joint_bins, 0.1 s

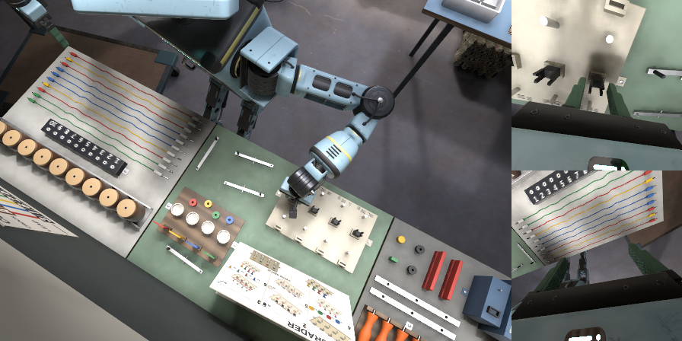R joints 144 67 -84 115 -62 115 -125, 362 -337 381, 0 0 -100, 0 -100 0, 110. L joints 119 118 -112 126 78 -79 20, 225 535 60, 0 0 -100, 17 -99 0, 40. Torso joints 443. Base. Camera 491 577 1107, -24 -20 -95, -63 78 0

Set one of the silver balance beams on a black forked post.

128 128 128 128 128 128 128 255 131 127 142 130 137 114 126 92 128 128 128 128
